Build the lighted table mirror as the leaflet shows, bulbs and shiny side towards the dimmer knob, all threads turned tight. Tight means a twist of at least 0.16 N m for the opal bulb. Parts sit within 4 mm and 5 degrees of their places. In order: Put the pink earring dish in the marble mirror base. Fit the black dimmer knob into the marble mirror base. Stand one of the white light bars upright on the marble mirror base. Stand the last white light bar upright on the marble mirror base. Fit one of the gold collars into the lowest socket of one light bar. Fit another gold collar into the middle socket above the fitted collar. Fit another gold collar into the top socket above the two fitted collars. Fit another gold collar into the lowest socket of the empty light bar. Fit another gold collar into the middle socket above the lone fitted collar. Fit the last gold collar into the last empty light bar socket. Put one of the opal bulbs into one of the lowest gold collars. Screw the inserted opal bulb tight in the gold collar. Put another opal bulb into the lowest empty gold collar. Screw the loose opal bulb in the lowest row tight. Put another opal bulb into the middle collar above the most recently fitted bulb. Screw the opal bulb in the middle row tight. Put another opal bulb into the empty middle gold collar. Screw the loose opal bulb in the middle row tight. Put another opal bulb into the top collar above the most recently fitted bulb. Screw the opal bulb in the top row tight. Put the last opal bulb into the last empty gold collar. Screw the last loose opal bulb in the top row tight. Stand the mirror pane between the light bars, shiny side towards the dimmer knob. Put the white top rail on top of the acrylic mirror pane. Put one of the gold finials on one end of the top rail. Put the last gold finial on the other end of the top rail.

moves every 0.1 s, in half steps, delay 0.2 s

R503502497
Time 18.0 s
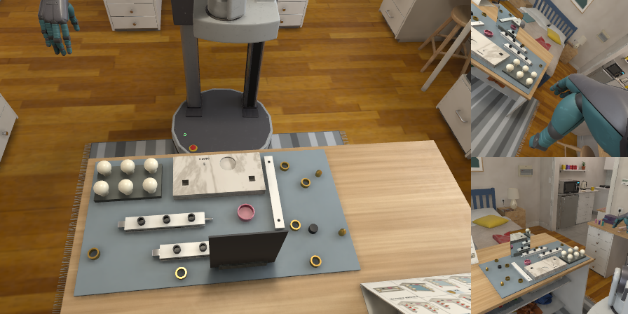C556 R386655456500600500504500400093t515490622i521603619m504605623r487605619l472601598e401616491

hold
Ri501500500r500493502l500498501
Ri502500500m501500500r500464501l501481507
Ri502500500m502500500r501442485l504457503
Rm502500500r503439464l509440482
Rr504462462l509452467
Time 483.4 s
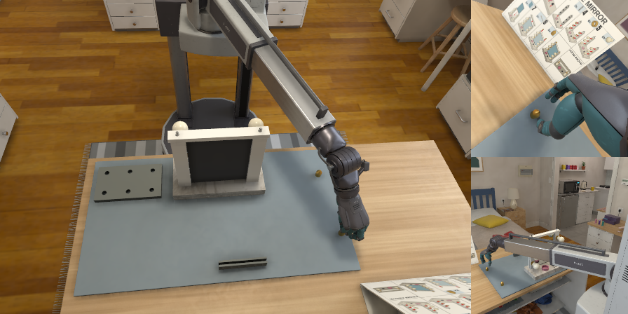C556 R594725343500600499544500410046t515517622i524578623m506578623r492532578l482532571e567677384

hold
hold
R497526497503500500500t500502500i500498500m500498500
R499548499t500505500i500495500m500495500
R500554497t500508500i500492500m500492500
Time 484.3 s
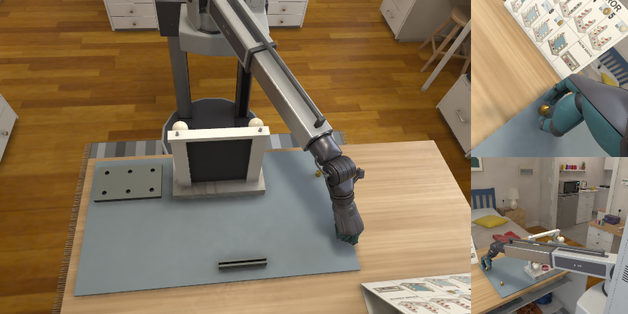C556 R594736343500600501544501410027t515526622i524568623m506568623r492532578l481533571e567686383

Rt500500499i500499500m500499500
Rt500505498i500496499m500496499r500499499l501500499
Rt501510496i499494499m500495498r500499496l502499496
Rt501507498i499496499m500496499
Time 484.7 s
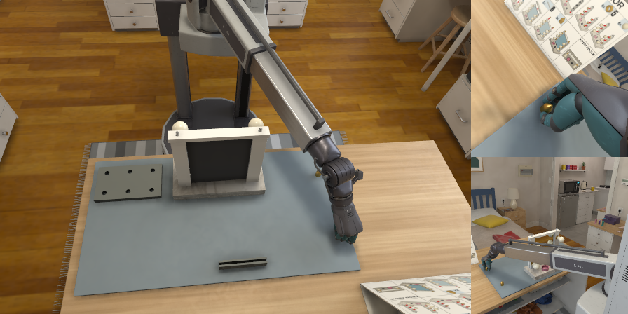C556 R594736343500600500544501410016t515531622i524563623m506563623r492532578l481533571e567687383

Rr500499496l502499496
Rt501507498i499495499m500496499r500499496l501499496
Rt501509497m500495498r500499496l501499496
Rr500499496l501499496
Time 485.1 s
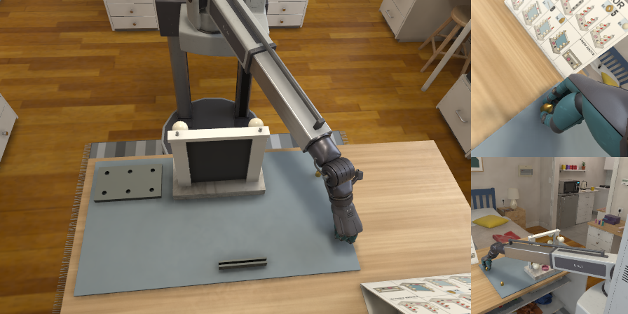C556 R594736343500600501544501410014t515533621i523561623m506561623r492530574l483531566e567687383

Rr500499496l501500496
Rr500499496
Rr500499496l500500498
R499498499t501510497r500499496l500500498
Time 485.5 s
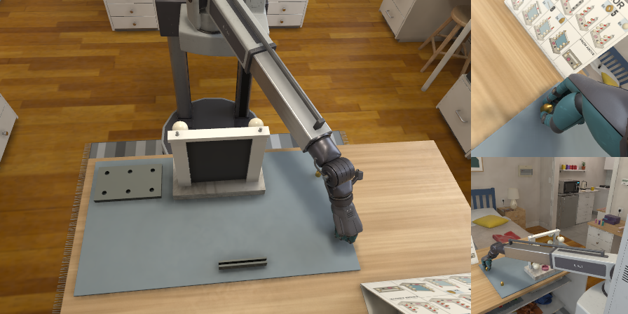C556 R594736343500600501544501410013t515533621i523561623m506561623r492529569l484530560e567687383

R499480499
R496458499
R479434502503502497500i500495499r499500497l500501499
R458418507506504497500
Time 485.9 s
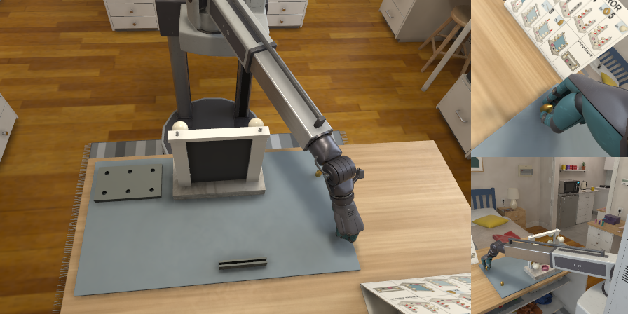C556 R594731343500600500544501410013t515533622i523561623m506561623r492528566l483530558e566682384

R432420513508506497500
R416430519510508496500
R404436522508508497500t501508497i499497499m500497498r500501498
R400440524507508498500t500507498i499498500m500497499r500501499l501500501
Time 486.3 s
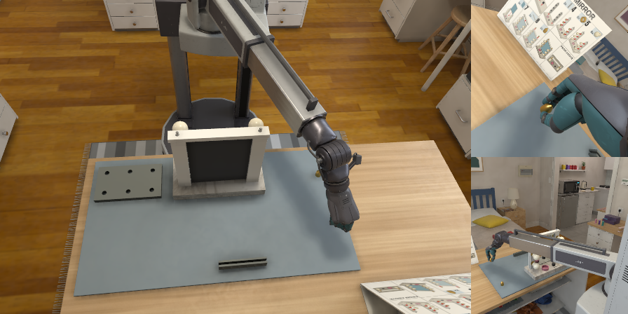C556 R581714346503600505540504408013t515533622i524560622m506561623r492528564l483531556e554667386

R397442524506508500500t500506498l501500502
R399442522503506500500t501508497i499496499
R397442521501506501500t501509497m499495498l501500501
R399442520500506503500t501510497i499494499m499494498
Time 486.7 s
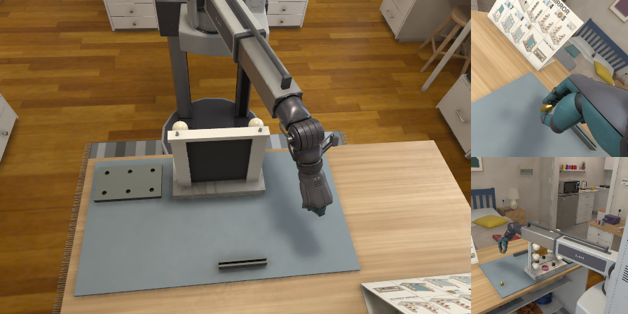C556 R560700352504600508535506406013t515533621i524561623m507562623r492529564l483531557e535654391

R397442518499506504500t502513496i499493498m499492497
R396444520499508504500t502514495i499492498
R396444523499508504500m500493497
R396444523499508504500
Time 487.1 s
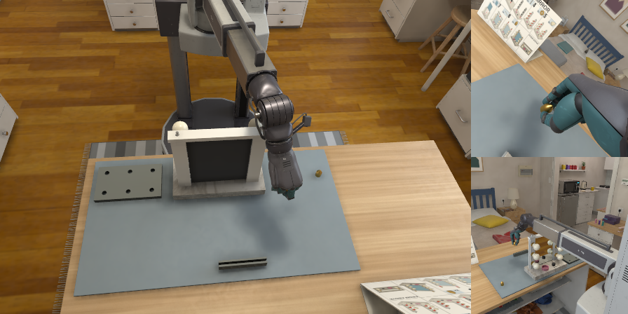C556 R537687357503600507530506405012t515533621i524560622m505560623r492529564l483531557e518643398

R397446524497510503500
R397446524497510503500
R397444524497508503500t501513496
R399444525497508503500t501512496i499494498
